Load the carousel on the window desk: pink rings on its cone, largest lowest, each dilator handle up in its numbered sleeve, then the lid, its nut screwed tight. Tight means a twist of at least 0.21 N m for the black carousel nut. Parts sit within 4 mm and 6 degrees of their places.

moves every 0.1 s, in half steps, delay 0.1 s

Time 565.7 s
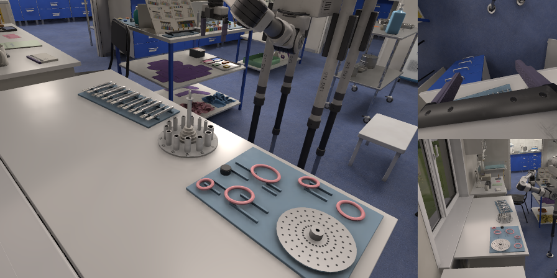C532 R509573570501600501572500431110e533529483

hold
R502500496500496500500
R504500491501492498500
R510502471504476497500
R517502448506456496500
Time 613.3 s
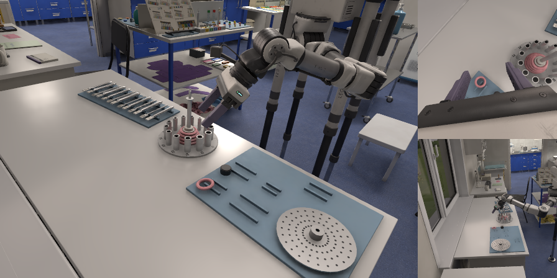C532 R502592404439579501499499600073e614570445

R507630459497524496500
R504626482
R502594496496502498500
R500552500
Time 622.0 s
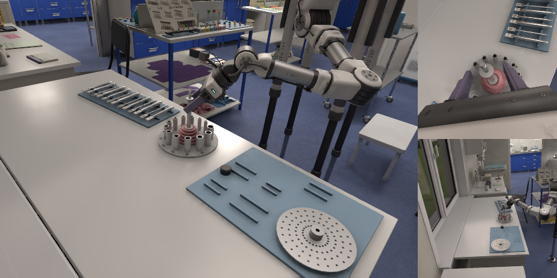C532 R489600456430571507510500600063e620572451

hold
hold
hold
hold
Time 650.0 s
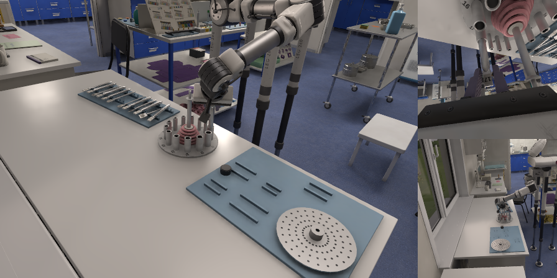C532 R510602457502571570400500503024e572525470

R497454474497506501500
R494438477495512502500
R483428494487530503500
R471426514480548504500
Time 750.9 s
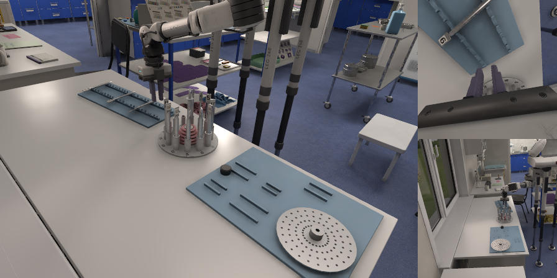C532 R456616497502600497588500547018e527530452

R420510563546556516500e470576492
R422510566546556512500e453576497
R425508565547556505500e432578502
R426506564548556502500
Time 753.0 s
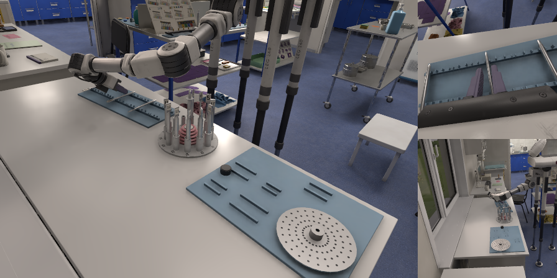C532 R419626530543565563582500443018e478568467

R500528500
R500520500
R500510500
R498504499
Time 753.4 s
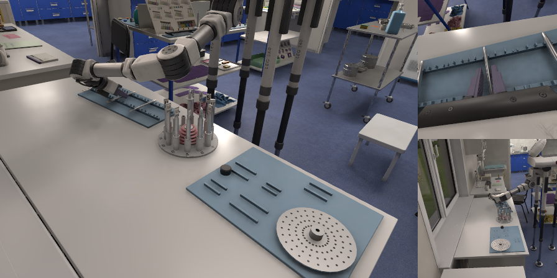C532 R419630530543565563582500443018e478570468

hold
R500500500
hold
R500500500500500500482
hold
R500500500
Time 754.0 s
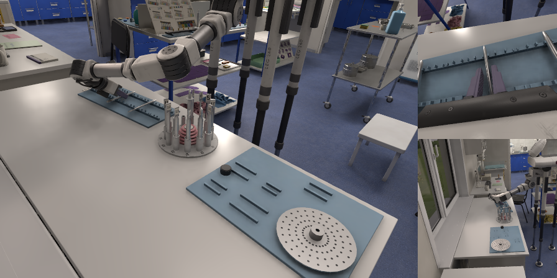C532 R419630530543565563582500443017e478570468

hold
hold
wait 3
R500488500
R500476500
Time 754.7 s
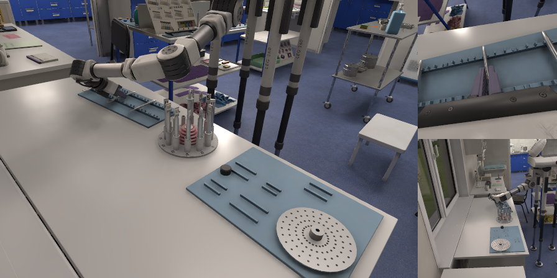C532 R419629529543565562582500443007e478570468

R503462495497496501500
R510458485492490503500
R524460456481476511500
R537466429470462516500
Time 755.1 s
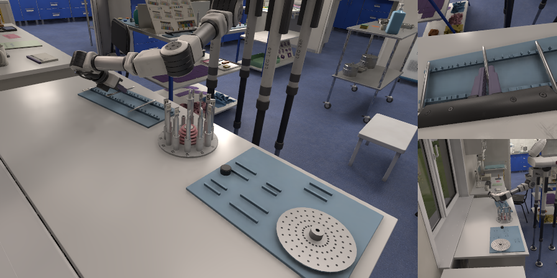C532 R421621525536571561587500450007e485564462

R552468405461452516500
R558468393454448515500
R560466389450446511500
R562466393451444505500
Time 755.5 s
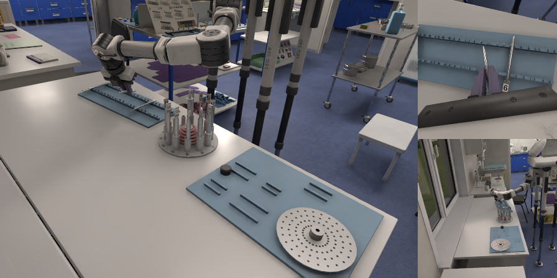C532 R432614504506590543599500485007e514548452

R567468406451444500500
R572468418449444495500
R579470432449446490500
R586470444452446485500
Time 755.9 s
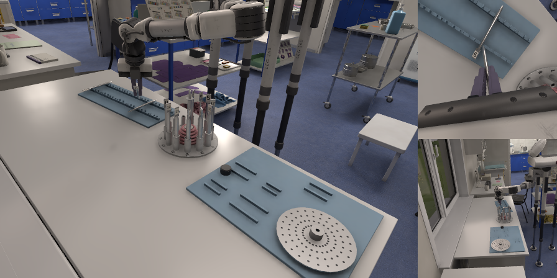C532 R447608486498600508597500526007e532528453

R593474457454444480500
R599474467456444476500
R602476475456444471500e495458511
R604478480461444467500e489484504
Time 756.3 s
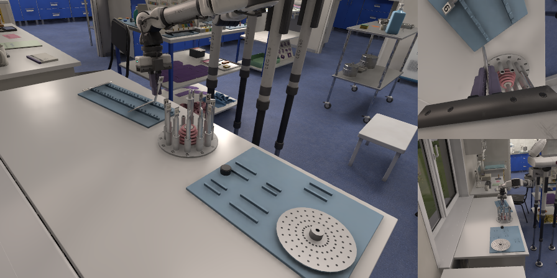C532 R467602478517596478579500562007e535513457

R595484480465444462500e471488499
R583486481470446461500e455484500
R559490485478454464500e453492497
R536496487485466472500
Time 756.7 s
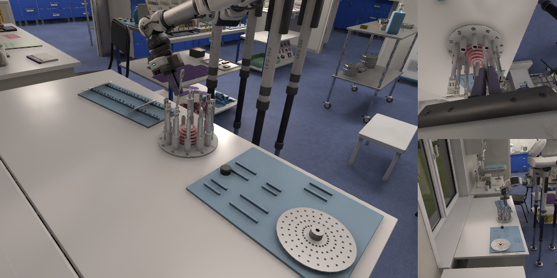C532 R485600474550582471550500586007e529510457

R517506493493480483500
R505514498
R502512501499498497500
hold
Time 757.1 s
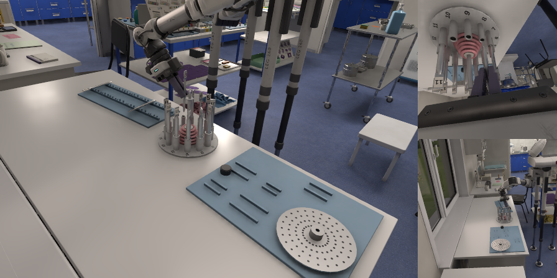C532 R487601473558576473542500591007e525512456

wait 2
R497502501
R497506501502502501500
R498512499
R500520500
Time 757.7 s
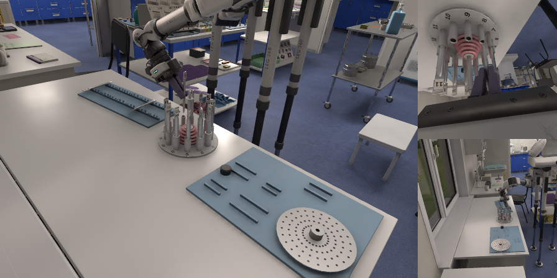C532 R487602473558577473543500590007e524513456

R500528500
R498532499
R498538499
R500540500
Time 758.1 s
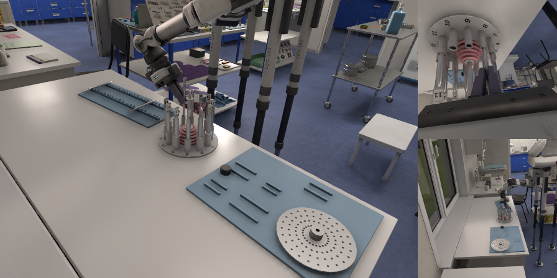C532 R487609473558577473543500590007e522518454

R500540500
R500534500
R500522500
R500512500
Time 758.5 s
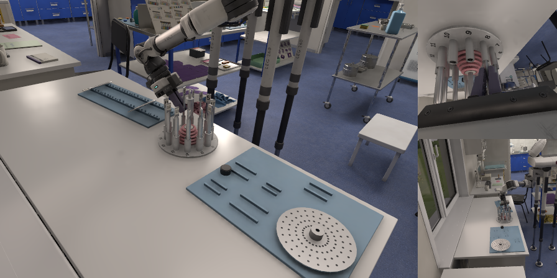C532 R487616473558577473543500590007e520523453

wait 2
R500500500
hold
R500500500500500500510
R500500500500500500508
hold
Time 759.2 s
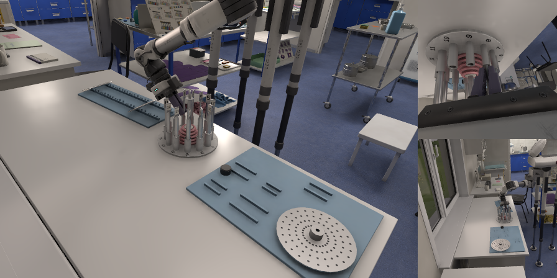C532 R487617473558577473543500590007e520523453

hold
hold
hold
hold
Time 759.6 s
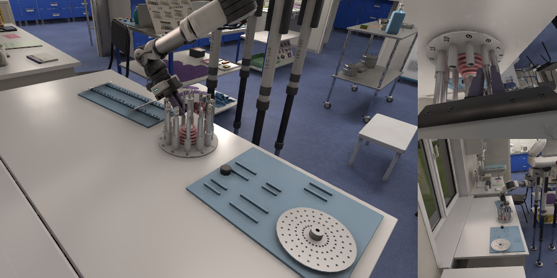C532 R487617473558577473543500590015e520523453

hold
R491488504500500500505
R482478509
R467470517501504503500
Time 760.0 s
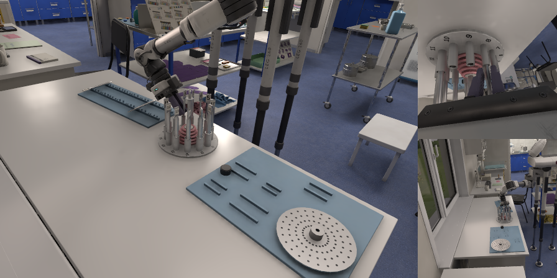C532 R485616473558577473543500590015e518522453

R454472526505510507500
R430486541513524520500
R410504556519538529500e477518497
R392514569525548535500
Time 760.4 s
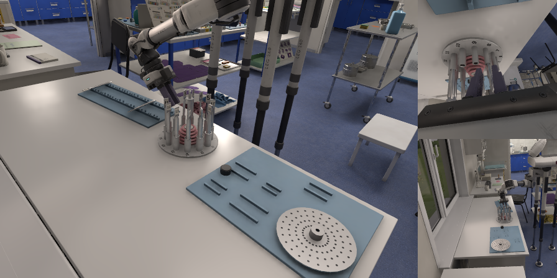C532 R474612480547584471554499584020e513522454

R384516576533554537500
R381516582538556537500
R383514587541556534500
R382514589544556529500
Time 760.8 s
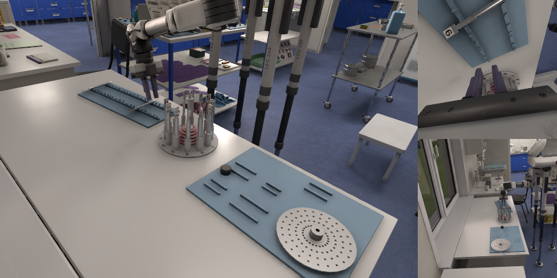C532 R450615497514597482582499558020e507530453

R385512588547556523500e463568502
R388510590549556518500e451578509
R390508591552556512500e441584515
R392508591552558508500
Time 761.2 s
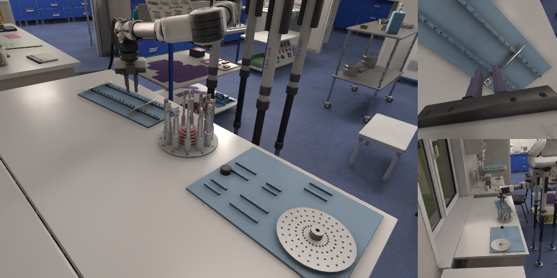C532 R426617516499599513598499520020e497545455

R395508591554556504500
R399506591553556497500
R401504587551556492500
R408502582547552490500
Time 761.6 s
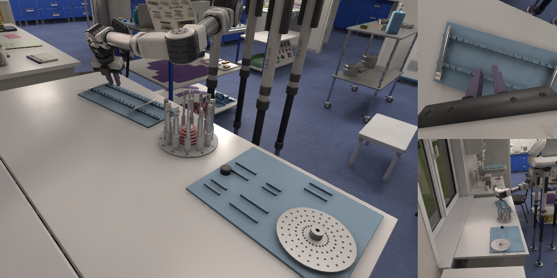C532 R405618535512587547598499479020e474560467

R419502573542546487500
R433504563534540486500
R446510549527532487500
R466516532518520491500
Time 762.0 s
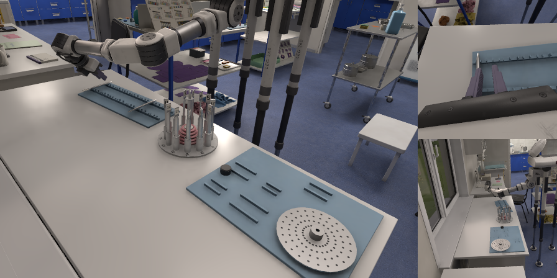C532 R389618550538569562586500448020e451566490

R484520514
R496516503501502498500
R501508498500500500500
hold
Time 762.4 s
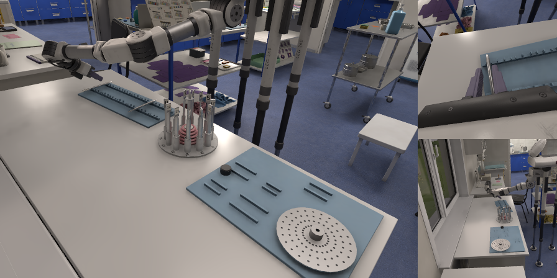C532 R386622552544564563582500443020e447568496

hold
hold
R498502499
R499508497497500501500
R499518497
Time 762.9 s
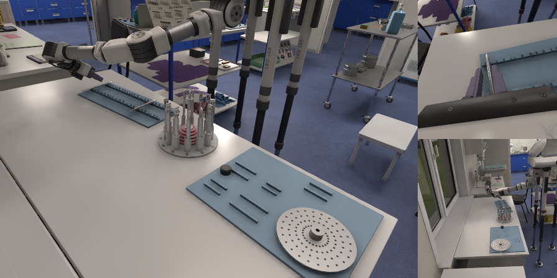C532 R386622552544564563582500443020e447568496

R500526500
R500530500
R500528500
R500520500
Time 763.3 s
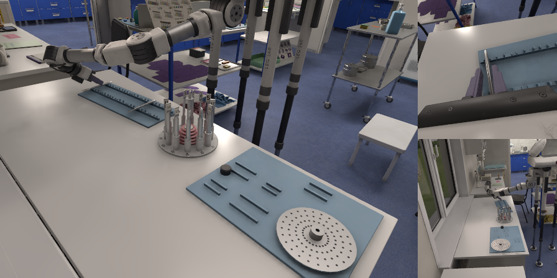C532 R386628552543565562582500443020e447570498

R500512500
hold
hold
hold
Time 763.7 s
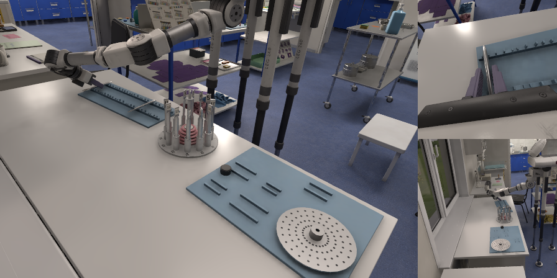C532 R386630552543565562582500443020e447570499

R500500500500500500480
hold
hold
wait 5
R500488500
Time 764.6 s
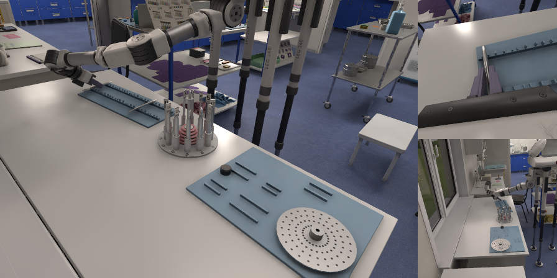C532 R386630552543565562582500443009e447570499

R500476500
R505464494497498501500
R516458481494494504500
R536460455487484509500
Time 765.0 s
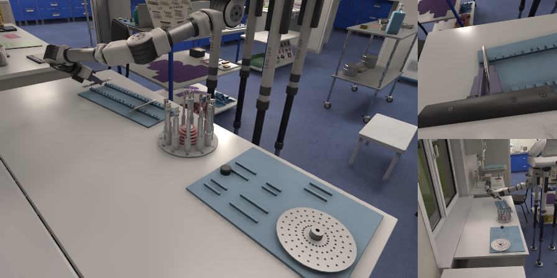C532 R387623551541567561583500444009e449568493

R559470431478476513500
R579474414468468515500
R589470406461462516500
R597468403455458513500
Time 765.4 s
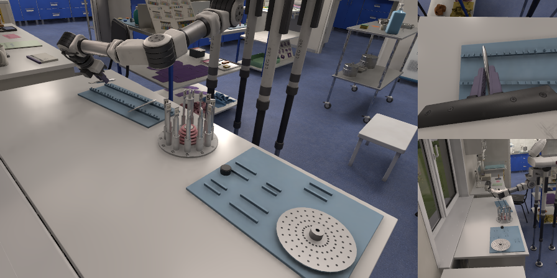C532 R402617534520583552593500464009e473561468

R602470403452458512500
R602470408451458509500
R601470409451456505500
R599470413449454499500
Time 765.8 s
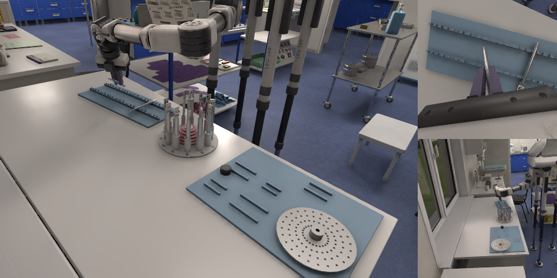C532 R423610515501597524600500495009e499544454

R596472416448454497500e572416489
R592474418448456492500e549420500
R588476421450456488500
R584476421452456485500
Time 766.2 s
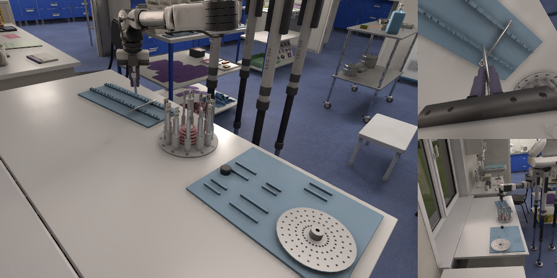C532 R442605498503599488596500527009e512527453

R579478423452454480500
R575480421454454475500
R571482421455456473500
R573486416461460474500
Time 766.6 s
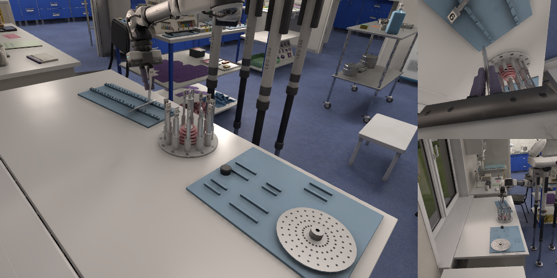C532 R459602481527588461583500556009e511515456

R572492413468466475500
R569496420480476481500
R557500435489488490500e542494501
R539502457496496496500
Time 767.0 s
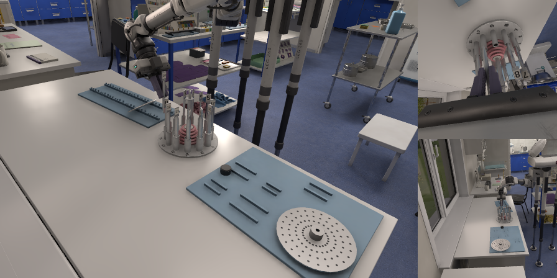C532 R473601465545577455571500570009e517511456

R520502478
R506500492498500499500
hold
hold
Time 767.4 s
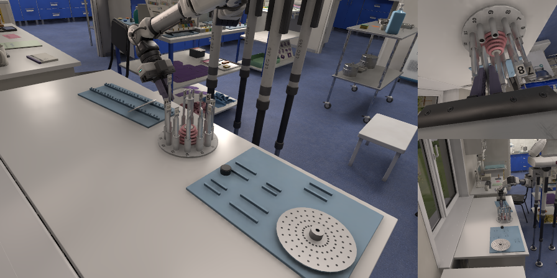C532 R475601462545576454571500570009e520511456

R499502497
R499506497
R498514499
R498522499
R498528499
